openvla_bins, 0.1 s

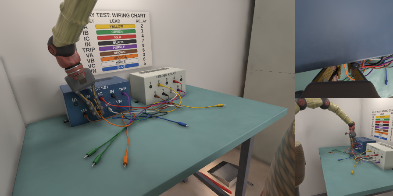R -202 57 674, 32 84 43, 78 -49 38, 11. Base. Camera 309, -7 -94 -32

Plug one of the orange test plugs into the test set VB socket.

127 126 130 128 126 129 1 128 128 128
